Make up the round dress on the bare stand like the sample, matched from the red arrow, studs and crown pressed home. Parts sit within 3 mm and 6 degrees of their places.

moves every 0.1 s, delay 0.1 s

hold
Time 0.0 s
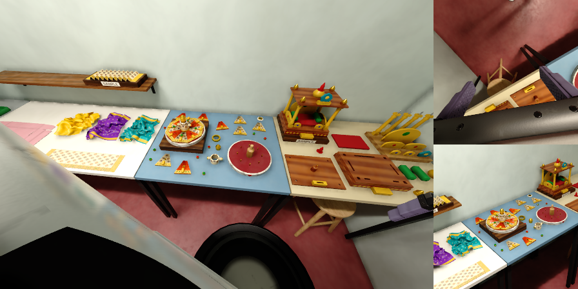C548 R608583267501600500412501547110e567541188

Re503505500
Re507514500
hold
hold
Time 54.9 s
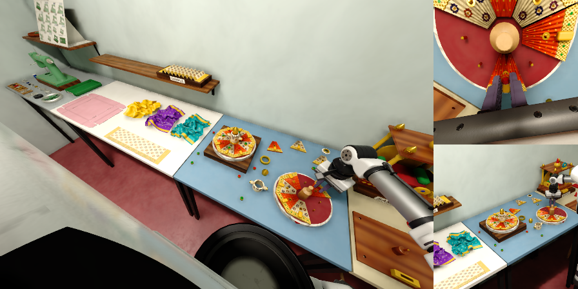C548 R608645319500600500454500589015e595573231

R501505501
R501509500
R501511500
R501511500
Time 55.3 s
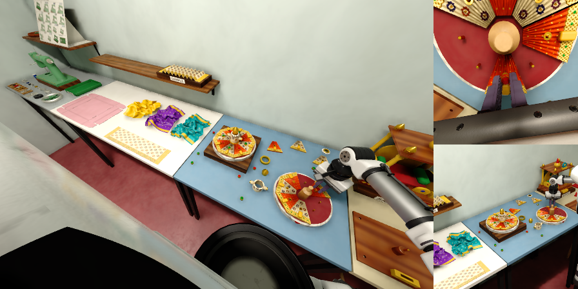C548 R608647320500600500454500589015e595574231

R500511500
R500511500
R500512500
R500514500
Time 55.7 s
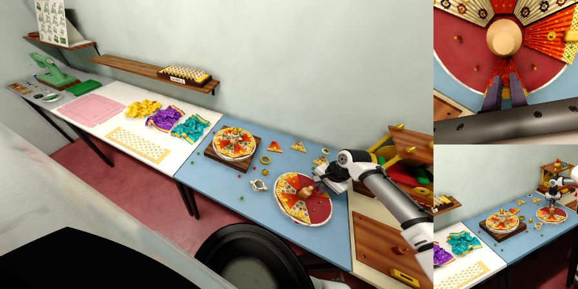C548 R608650320501600500454500589015e595576232

R500508500
R500502500
R499500500e500498500
Re500497500
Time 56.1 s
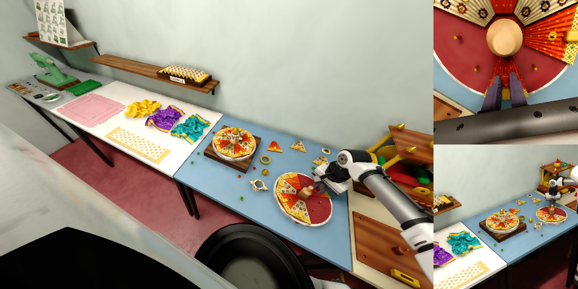C548 R608650319500600500454500589015e595576231

hold
hold
R500500500500500501514
hold
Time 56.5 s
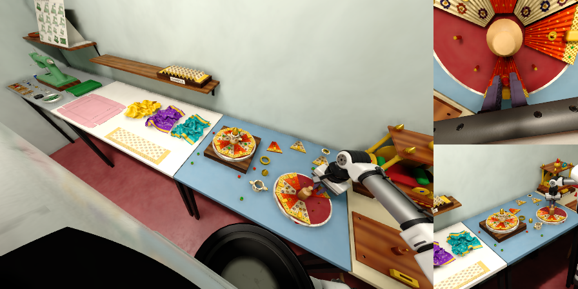C548 R608651319500600500454500589015e595576231

hold
hold
R500499500
R500492500
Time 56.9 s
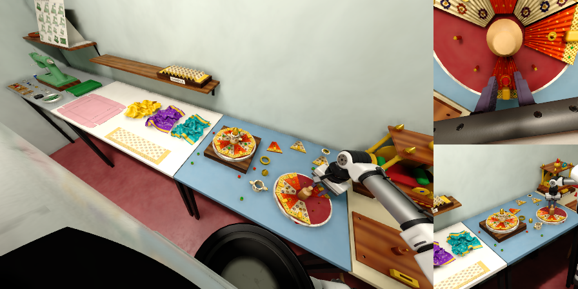C548 R608651319500600500454500589029e595577231

R499484501
R493472504500497500500
R484463510499493500500e501480508
R470466519499488500500e501479516
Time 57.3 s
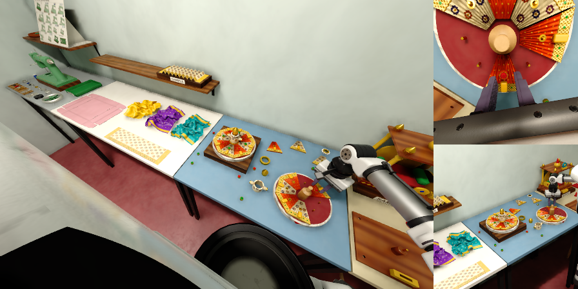C548 R606642321500600500451500587029e595574231

R458476526500483500500e502486523
R451484529500480500500e502492528
R449486529500480500500e501491533
R448492528500480500500e500496536
